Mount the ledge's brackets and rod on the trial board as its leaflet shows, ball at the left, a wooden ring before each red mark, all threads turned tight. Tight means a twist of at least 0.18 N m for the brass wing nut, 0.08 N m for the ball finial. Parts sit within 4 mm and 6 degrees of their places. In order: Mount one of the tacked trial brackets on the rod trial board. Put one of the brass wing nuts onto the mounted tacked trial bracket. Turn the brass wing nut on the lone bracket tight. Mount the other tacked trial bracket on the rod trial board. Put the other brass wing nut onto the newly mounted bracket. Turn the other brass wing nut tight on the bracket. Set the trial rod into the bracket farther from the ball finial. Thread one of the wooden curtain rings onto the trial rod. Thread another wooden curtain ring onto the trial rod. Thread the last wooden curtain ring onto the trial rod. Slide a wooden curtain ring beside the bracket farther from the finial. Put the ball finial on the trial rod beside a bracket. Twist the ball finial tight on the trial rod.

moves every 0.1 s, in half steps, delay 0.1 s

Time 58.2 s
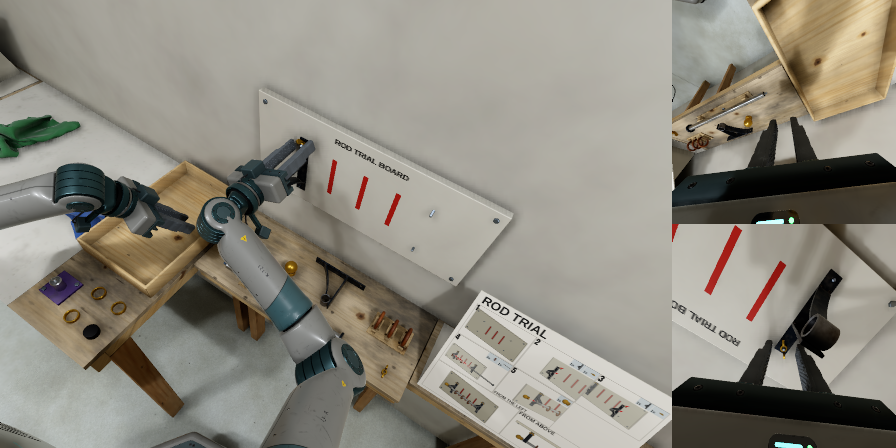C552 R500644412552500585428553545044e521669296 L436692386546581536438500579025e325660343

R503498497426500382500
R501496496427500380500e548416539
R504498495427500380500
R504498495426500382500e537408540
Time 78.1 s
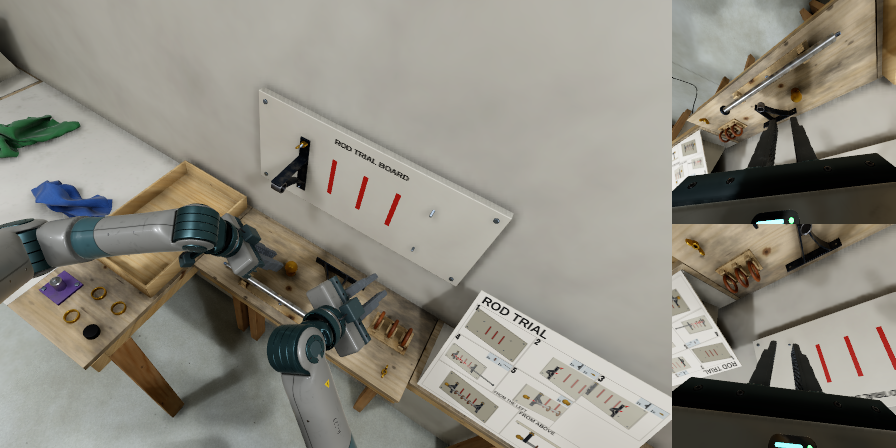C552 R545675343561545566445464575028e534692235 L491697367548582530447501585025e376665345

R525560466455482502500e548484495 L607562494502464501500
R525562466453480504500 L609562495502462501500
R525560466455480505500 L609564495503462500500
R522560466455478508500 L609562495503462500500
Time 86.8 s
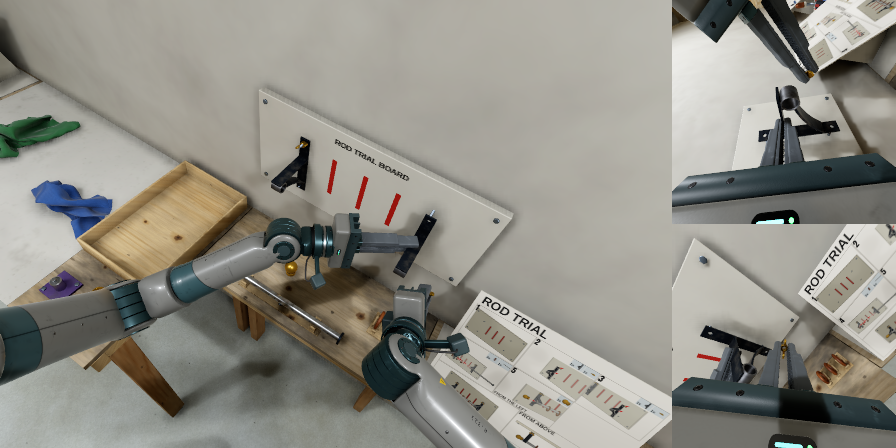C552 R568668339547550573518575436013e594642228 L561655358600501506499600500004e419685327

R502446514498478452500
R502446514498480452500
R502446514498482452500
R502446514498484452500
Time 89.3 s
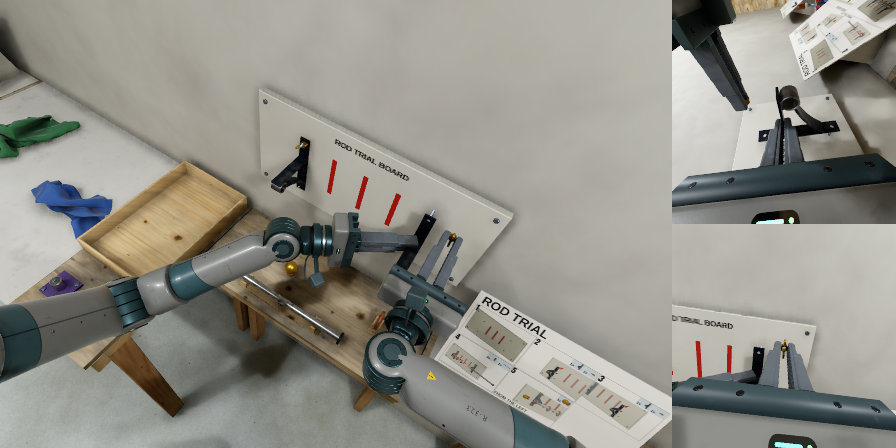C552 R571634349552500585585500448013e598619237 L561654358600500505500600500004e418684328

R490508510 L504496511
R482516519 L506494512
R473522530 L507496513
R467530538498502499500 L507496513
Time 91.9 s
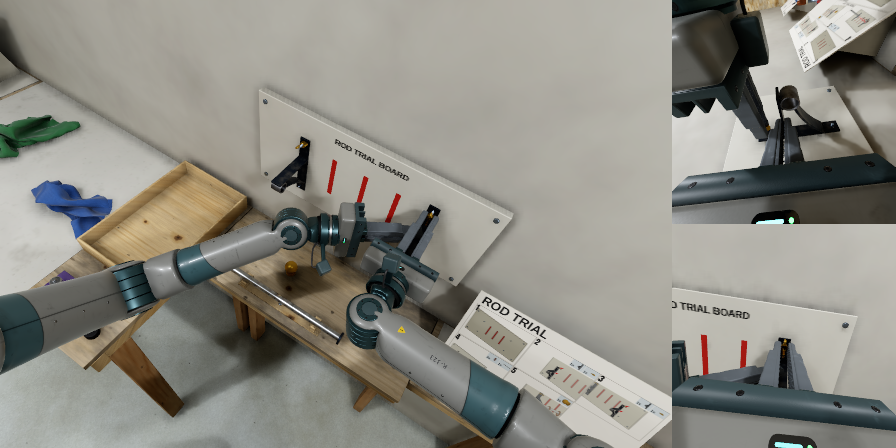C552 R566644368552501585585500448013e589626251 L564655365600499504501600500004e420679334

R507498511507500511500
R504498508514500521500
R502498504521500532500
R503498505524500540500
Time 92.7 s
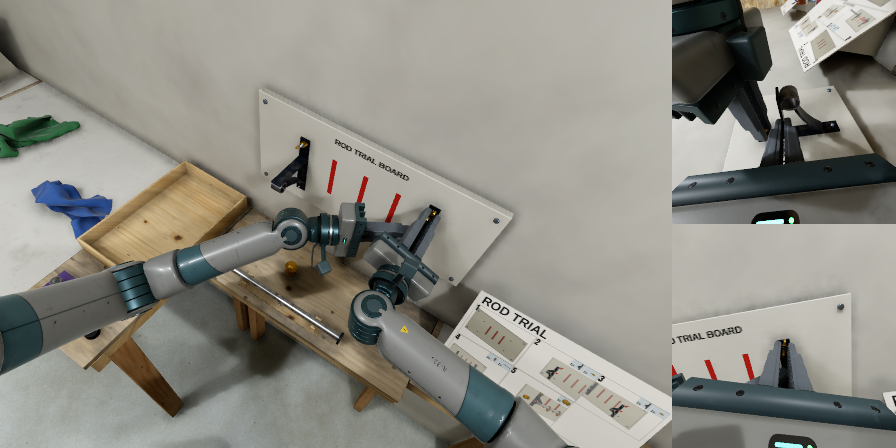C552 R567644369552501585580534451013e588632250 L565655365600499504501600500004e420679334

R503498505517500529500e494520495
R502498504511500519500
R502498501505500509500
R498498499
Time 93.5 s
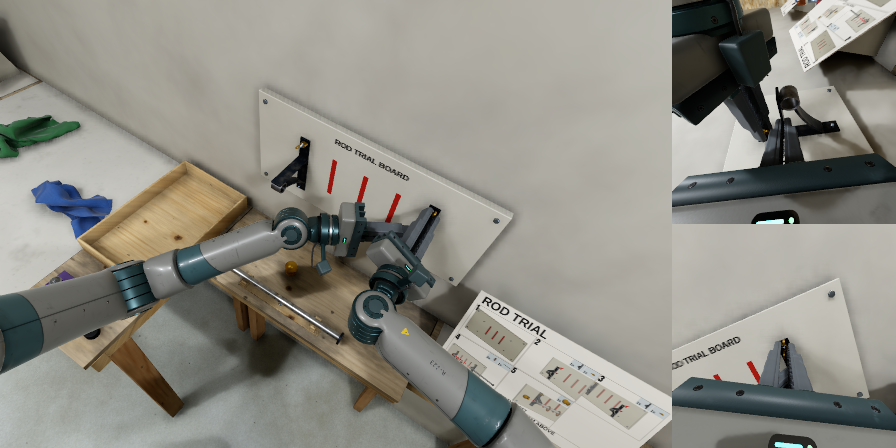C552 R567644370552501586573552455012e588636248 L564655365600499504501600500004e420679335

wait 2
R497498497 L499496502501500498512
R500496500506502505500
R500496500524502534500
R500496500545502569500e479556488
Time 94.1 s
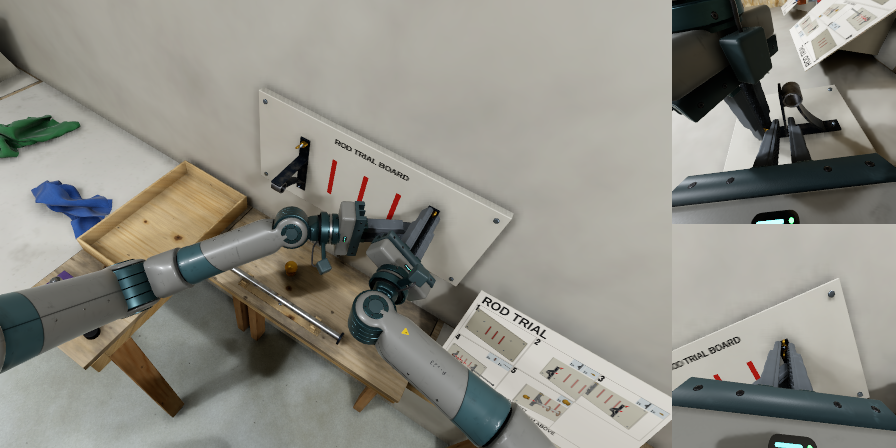C552 R567644370552501585573552455012e587636248 L565654365600499504501600500016e420678335

R500496500560500594500 L488498496
R500498500566500607500 L475498496
R500498500568500611500e458588479 L455498495502498501500
R500498500569502612500 L438500494503498503503
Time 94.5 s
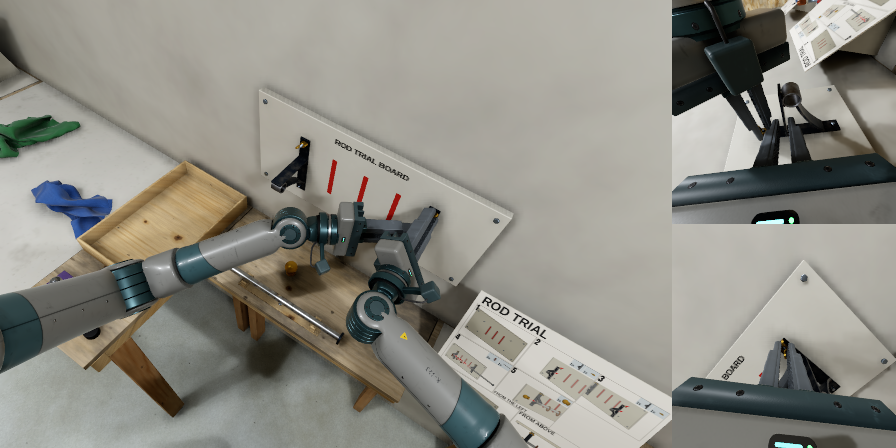C552 R567644370552500585541588475012e584647245 L563654365600499504501600500016e419679335

R500498500569502612500e446586485 L427504495511496506500
R500498500569502612500 L426506497520494511500
R500498500569500612500 L428510497529490515500
R500498500569500612500e425582488 L433512495536488519500
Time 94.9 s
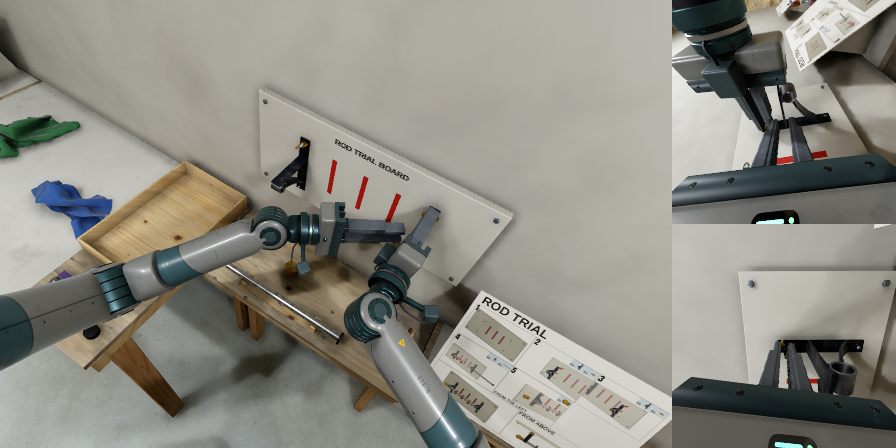C552 R567644370553500585480597513012e575661242 L553655364600502506498600505019e409681334

R500498500569500612500 L434514496541486523500
R500498500569500612500 L436514497544486525503
R500500500568500613500e403574499 L436514497543488527500
R500500500566500607532 L434514499542488528500
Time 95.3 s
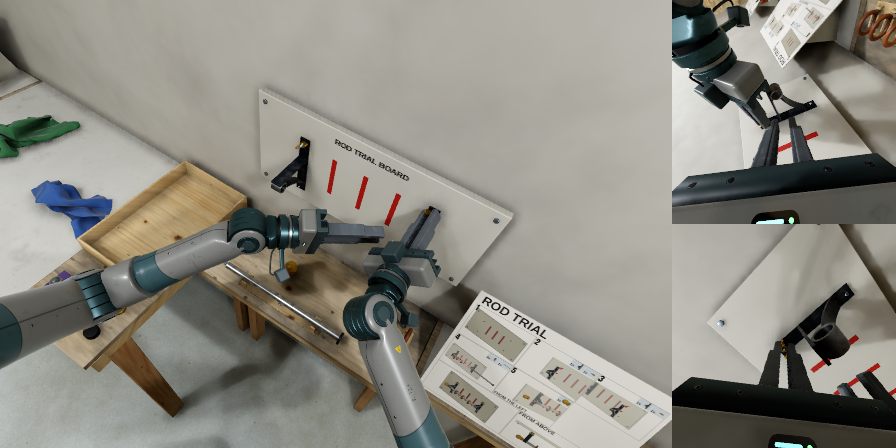C552 R567643370553500585430556544012e562675240 L542657364598511514486595526022e402684330

R500500500546500577500 L434514499542490528500
R498500499521500537500 L436514497540492530500
R498496496488500480500e526484500 L434514496542492531500
R499498494458500431500 L435512492541494533503
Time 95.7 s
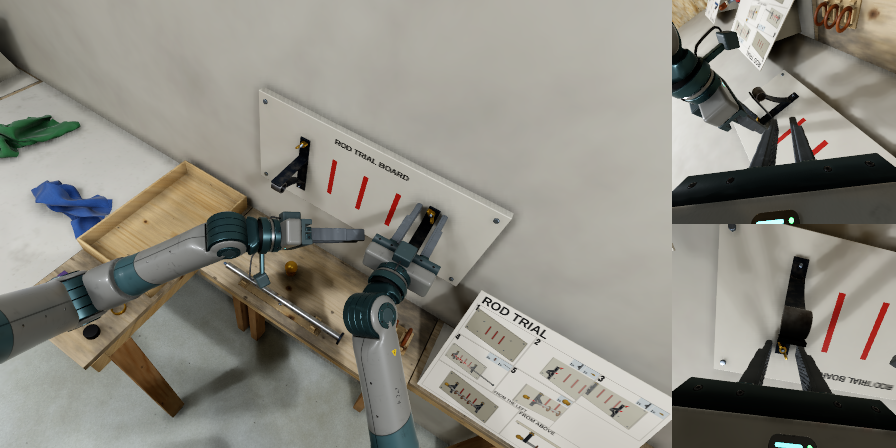C552 R567644370553501585415503553044e549684240 L532660364595522524469583546022e394684330

R502496494440500398500 L434514493541494533500
R503498497430500385500e603420506 L435514494539496534500
R503498497427500383500 L434516496538498536500
R500498497426500382500e594406514 L434514496537498537500
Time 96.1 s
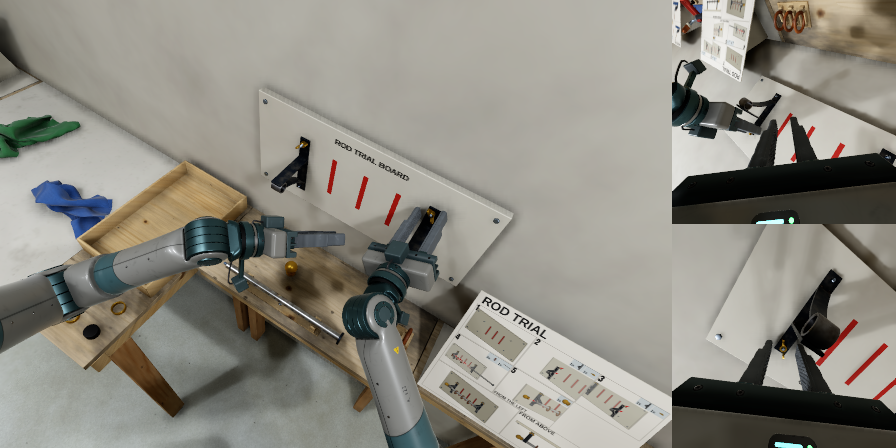C552 R567644370553500585428553545044e561676240 L521663363589532533454564562025e387682332

R500500497426500382500 L433512495537500537500
R501498496426500382500 L433512495536500539500
R501498496426500382500e565402521 L433512495534502538500
R501498496427500383500 L434514493533502539500
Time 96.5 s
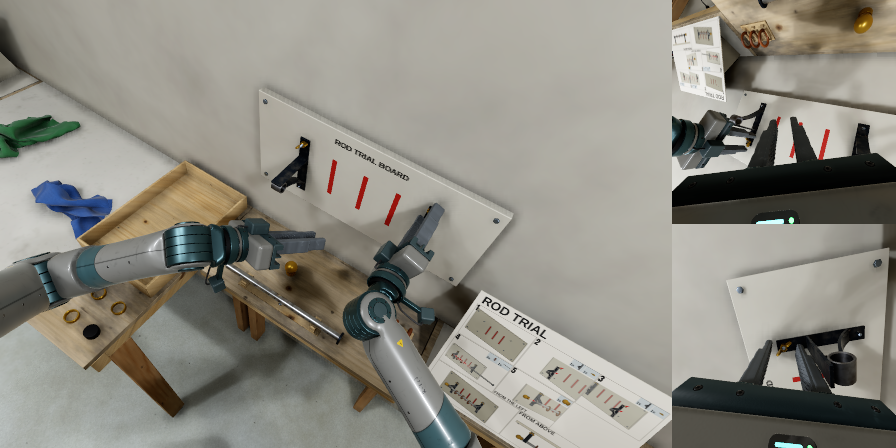C552 R567644370553499585481598512044e575661242 L510665363581542541443539572025e381677336

R501498498426500382500 L435514494530502539500
R501498498426500382500e544400528 L438512494528502538500
R501498498426500382500 L450508496523502532500
R500498497427500380500 L461506497517502524500
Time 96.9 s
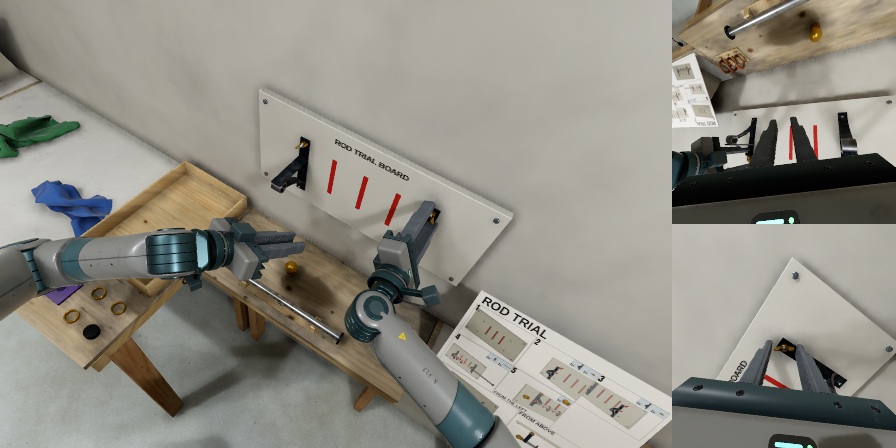C552 R567644370553500585545585472044e584646246 L500667362572550549438513578025e376672340

R500498497426500382500e525400533 L477504497
R501498496431500388500
R503496497450500419500
L500498497502500501500
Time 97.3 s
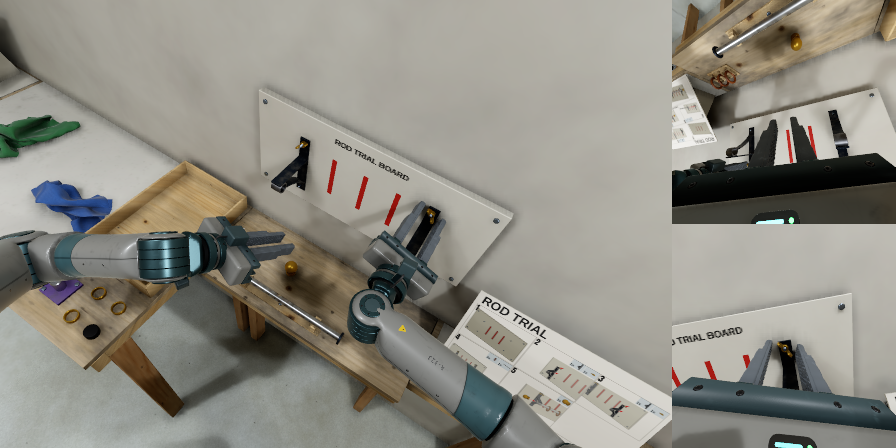C552 R567644370552499585583523449044e588630251 L495668362567553552438501579025e375669342

R500498497488500483500
R500498497495500496463
hold
hold
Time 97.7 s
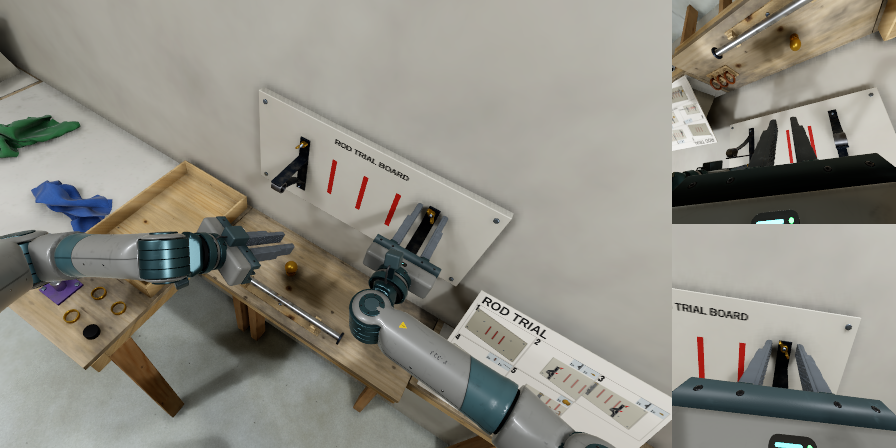C552 R568644370552500585585499448044e589625252 L495668362567553552438500579025e375669342

hold
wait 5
L499498494
hold
hold
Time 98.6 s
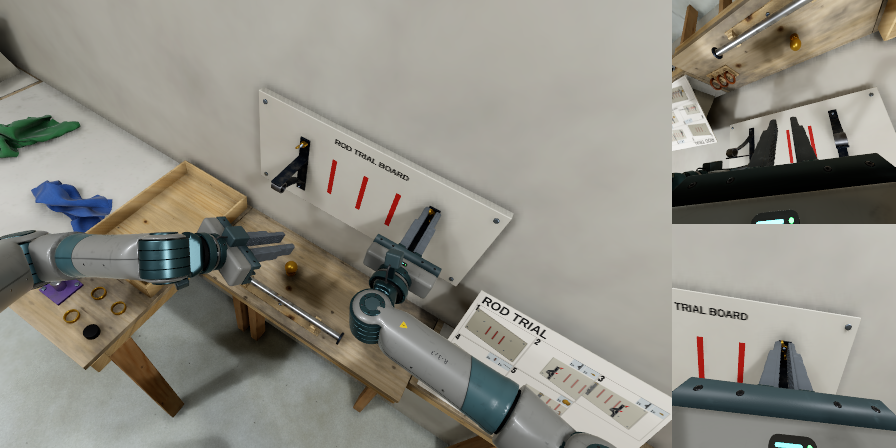C552 R568644370552500585585499448012e589625252 L495668362567553552438500579025e375669342

L500498497
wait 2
R497498497524500537500e495526493
R497498497545500575500
R497498497566500604500
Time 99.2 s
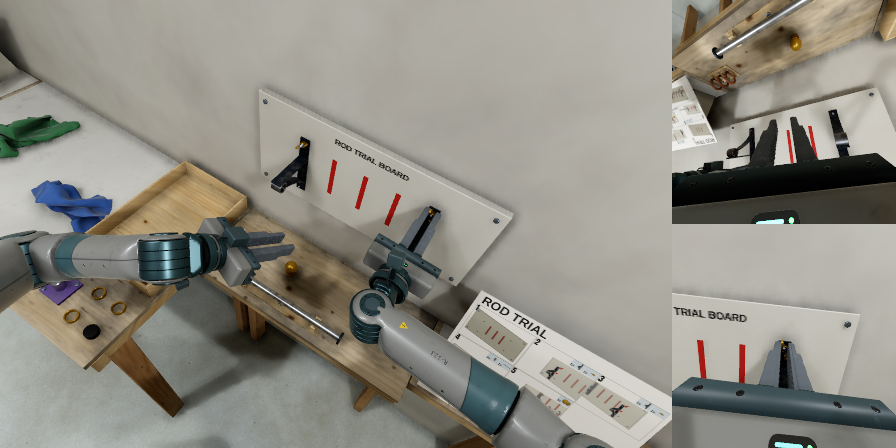C552 R568644370552500585585510448012e589626252 L495668362567553552438500579025e375670342

R497498497571500616500
R497498497574500618500e471598472
R497498497573500620500
R497498497573500620500
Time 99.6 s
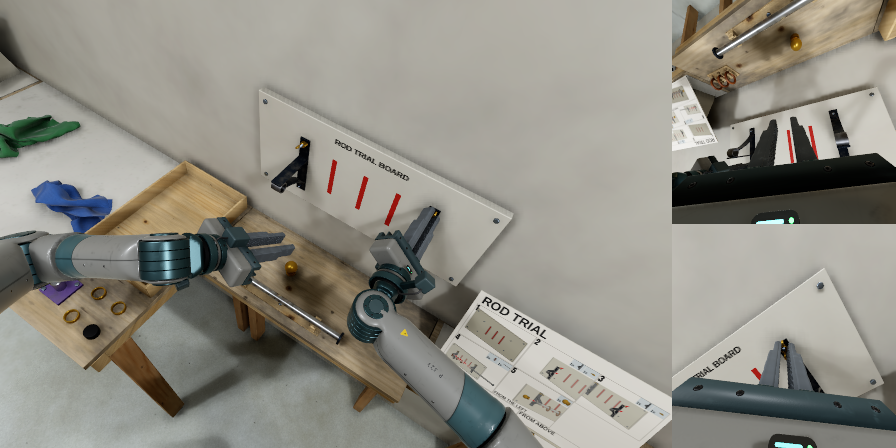C552 R568644370552500585557575465012e586640247 L495668362567553552438500579025e375670342

R497498497575500621500e452596477 L498498499
R497498497575500621500
R497498497575500621500
R497498497573500620500e430592482
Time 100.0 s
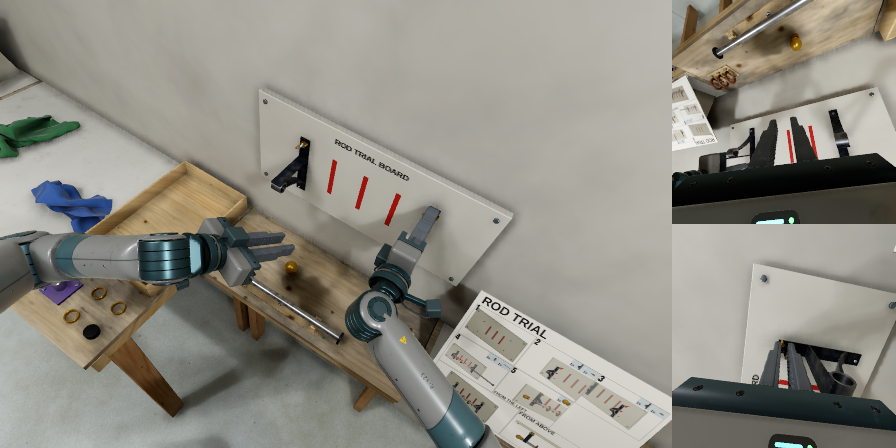C552 R568644370553500585495600503012e579655243 L495668362567553552438500579025e375670342

R497498497573500620500
R497498497573500620500e416586489
R497498497575500621500
R497498497575500621500e397582497
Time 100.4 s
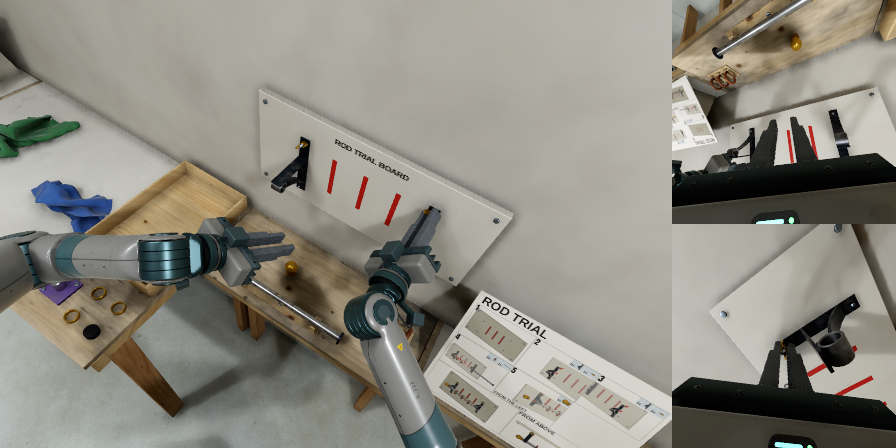C552 R568644370553500585437567539012e567670240 L495669362567553552438500579025e375670342

R497498497570500615532
R498498496551500584500
hold
R503500497
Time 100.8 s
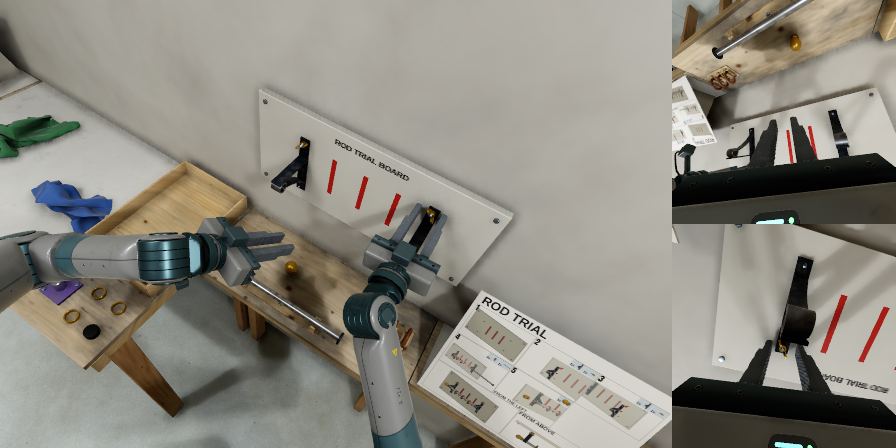C552 R567644370552501585415506552044e551682240 L495669362567553552438500579025e375670342

R503500497500502500500
R503500497479500465500e538476500
R501498496456500427500
R501496496439500397500e601430502
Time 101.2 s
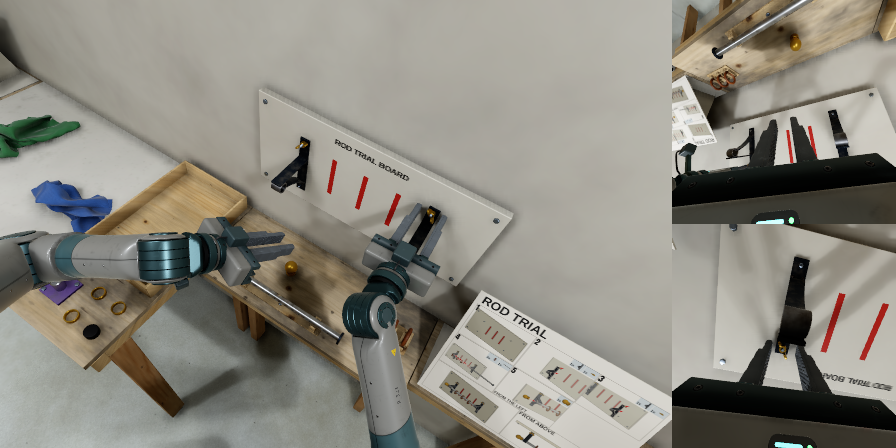C552 R567644370553501585416512552044e550683240 L495669362567553552438500579025e375670342

R501498496430500385500
R503498497427500383500
R503498497427500383500e590408513
R501498496427500383500
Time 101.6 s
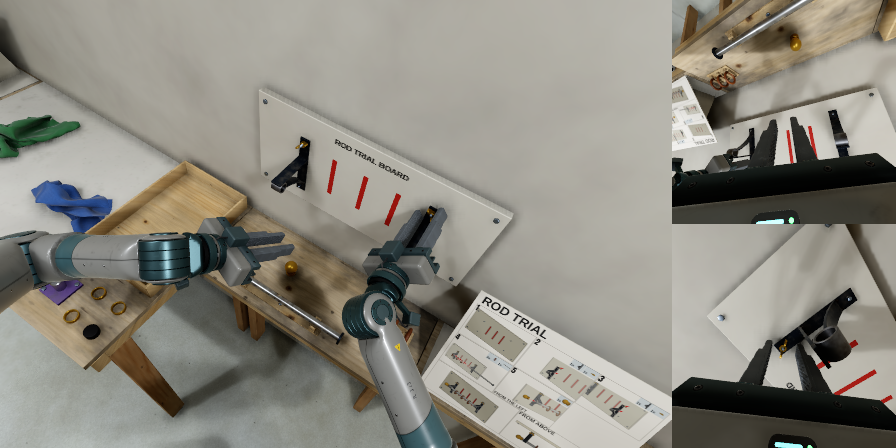C552 R567644370553500585445576535044e566672240 L495669362567553552438500579025e375670342

R501498496426500382500
R501498496426500382500e565402521
R501498498426500382500
R501498498426500382500
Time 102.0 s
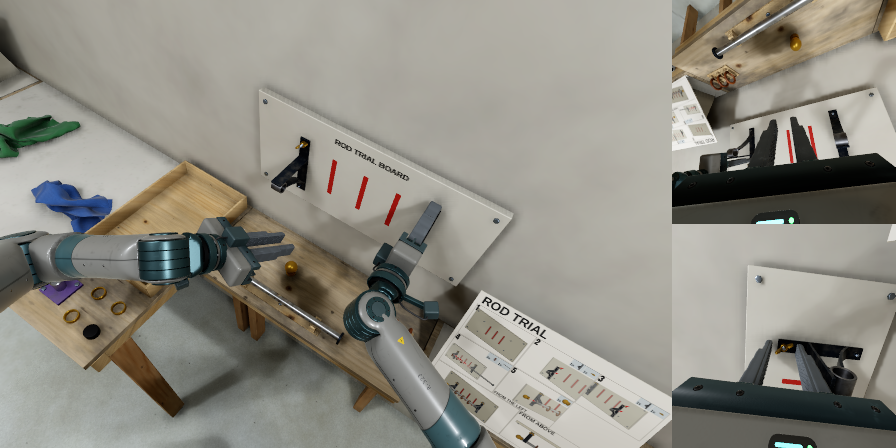C552 R567644370553499585506600497044e578657243 L495668362567553552438500579025e375670342

R501498498426500382500e544400528
R501498496426500382500
R501498496427500383500e532396533
R500498497427500383500
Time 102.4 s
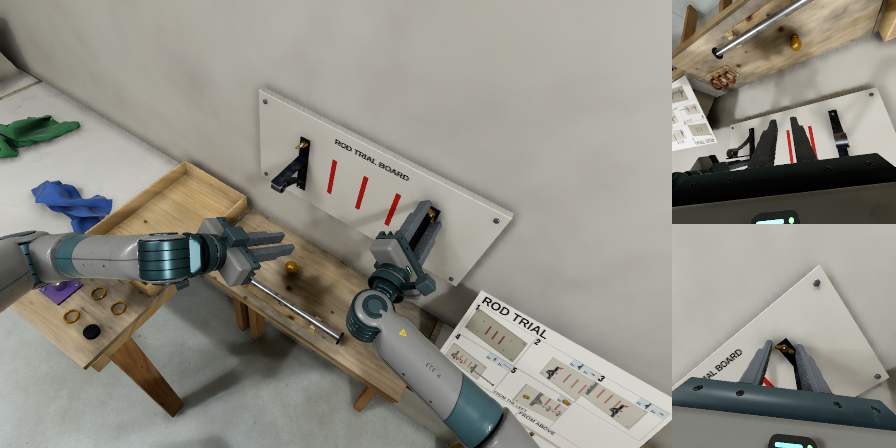C552 R567644370553499585565565461044e586641247 L495669362567553552438500579025e375670342

R500498497431500388500
R501498498448500417500
hold
hold
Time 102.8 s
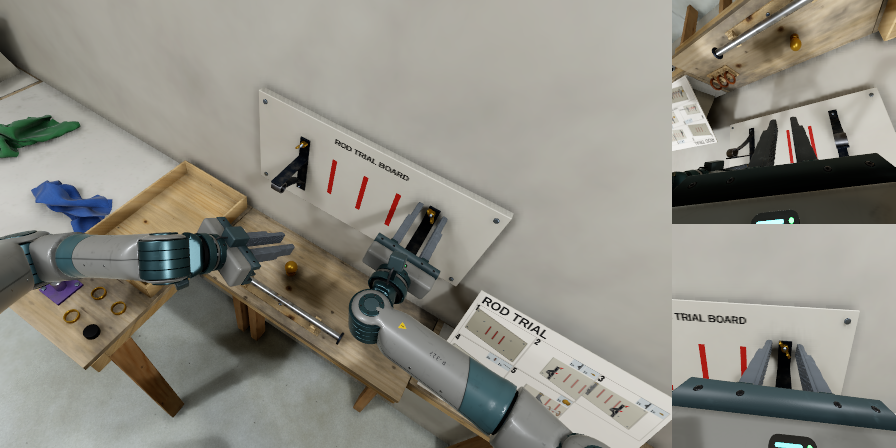C552 R567644370552499585585505448044e589627252 L495669362567553552438500579025e375670342

R500498497497500495463
hold
R498496496500500500500
hold
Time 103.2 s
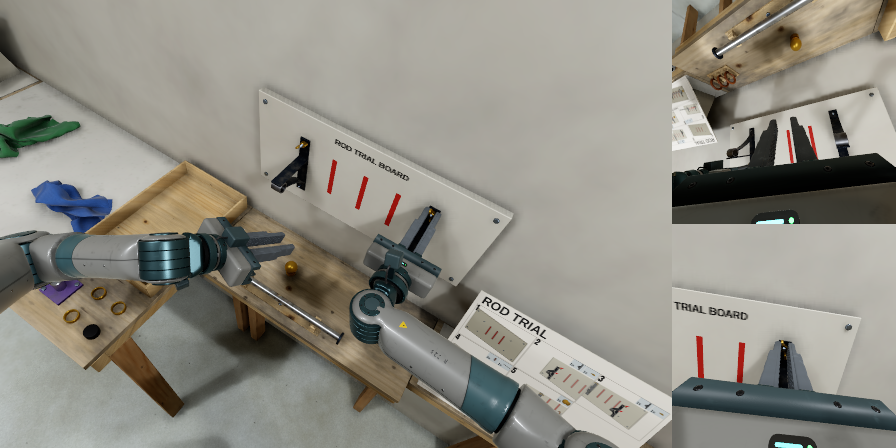C552 R568644370552500585585499448012e589625252 L495669362567553552438500579025e375670342

R497498497504500508500
R497498497523500539500
R497498497545500575500e491560480
R497498497562500601500
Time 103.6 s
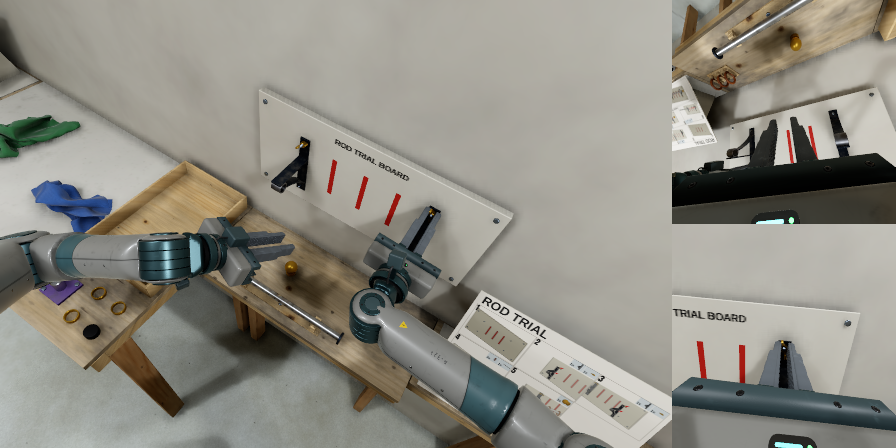C552 R568644370553500585585511448012e589626252 L495669362567553552438500579025e375670342

R497496497571500613500e478592470
R498498496574500618500
R498498496574500618500e467596471
R498498496576500620500
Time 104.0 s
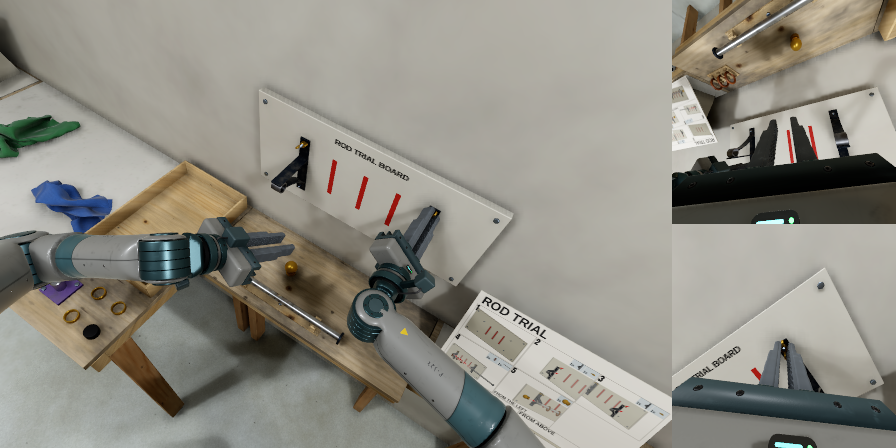C552 R568644370553500585557574465012e586640247 L495668362567553552438500579025e375670342

R498498496575500621500
R498498496575500621500e445596479
R498498496575500621500
R498498496575500621500e431590483
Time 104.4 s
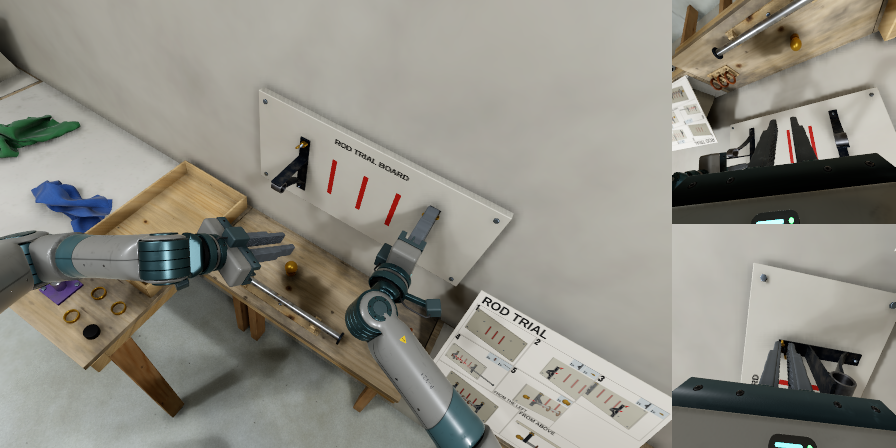C552 R568644370553500585496600503012e579656243 L495669362567553552438500579025e375670342

R498498496575500621500
R498498496575500621500
R498498496575500621500e405586493
R498500496573500620500
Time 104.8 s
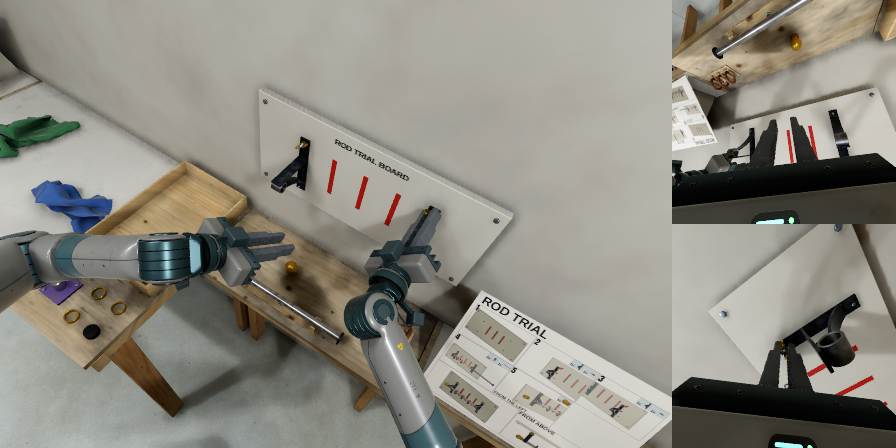C552 R568643370553500585437567539012e567670240 L495668362567553552438500579025e375670342

R498500496570500615532
R498500496551500584500e421550503
hold
hold
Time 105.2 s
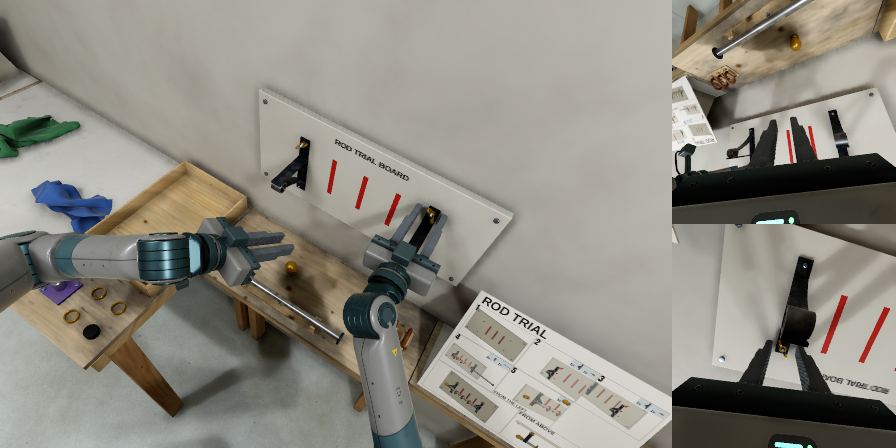C552 R567644370553500585415506552044e552682240 L495669362567553552438500579025e375670342

R503498497500500500500
R503498497479500465500
R501498496456500427500e571454501
R501498496439500400500
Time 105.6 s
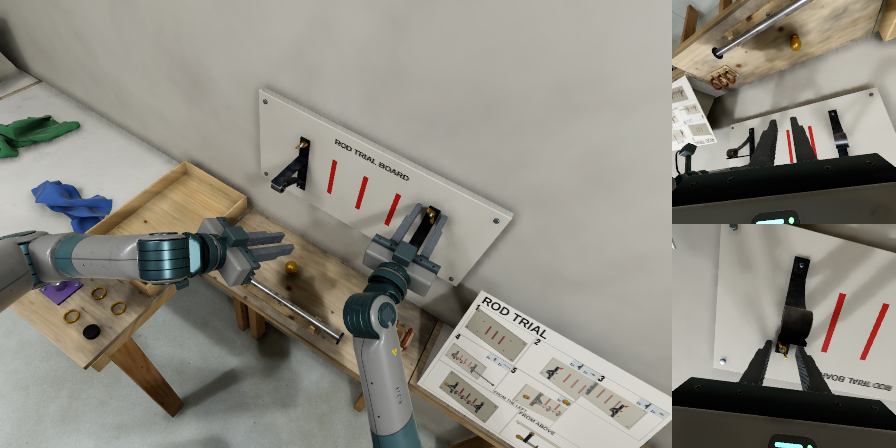C552 R567644370553500585416512552044e551683240 L495669362567553552438500579025e375670342

R501498496432500387500e603418506
R503498497427500383500
R503498497426500382500
R503498497426500382500e582406517
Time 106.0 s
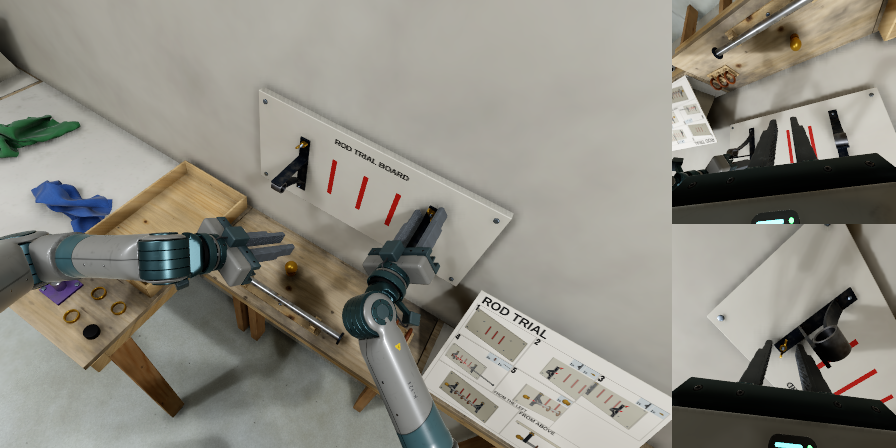C552 R567644370553499585444575535044e566671240 L495669362567553552438500579025e375670342

R501498496426500382500
R501498496427500380500e565402521
R500500497426500382500
R503498497426500382500
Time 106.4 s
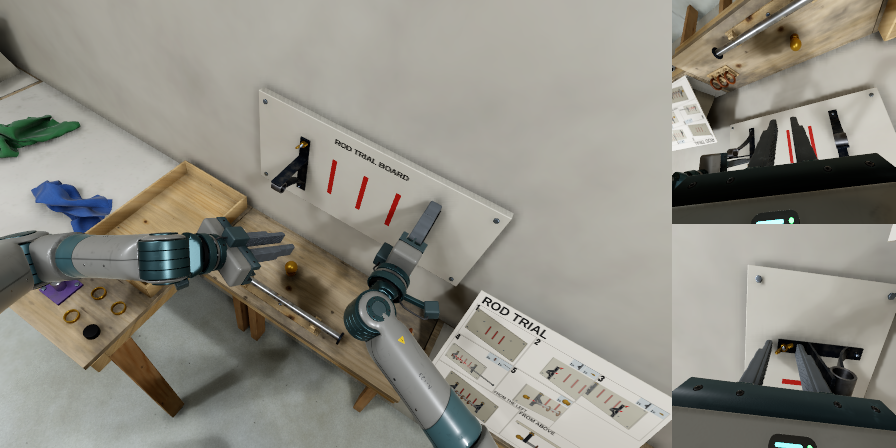C552 R567644370553499585506600497044e578657243 L495669362567553552438500579025e375670342

R501498498427500383500e543398529
R500498497427500383500
R500498497426500382500
R500498497426500382500
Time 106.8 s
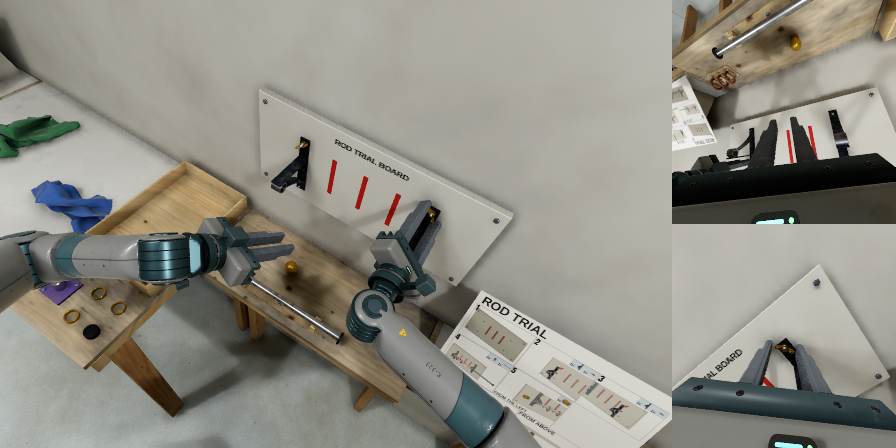C552 R567644370552499585564566461044e586641247 L495669362567553552438500579025e375670342

R501498496429500387500e517404534
R503498497450500419500
R503498497472500455500
R500498497488500483500
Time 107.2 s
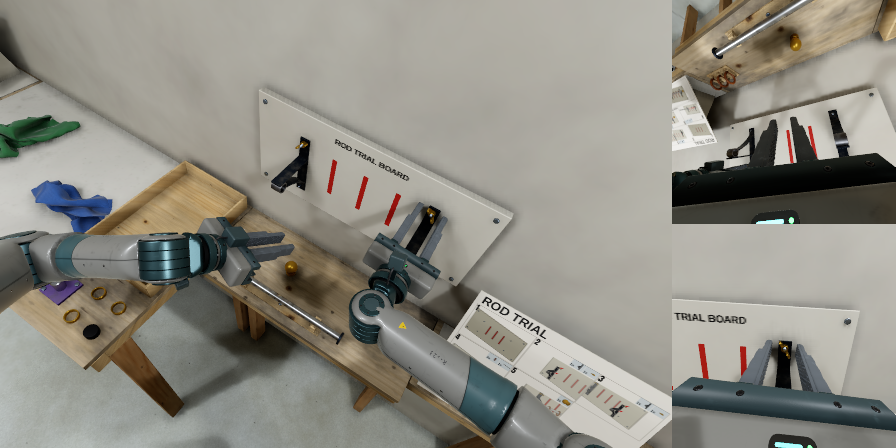C552 R568644370552499585585505448044e589626252 L495669362567553552438500579025e375670342

R500498497495500496463
hold
hold
hold
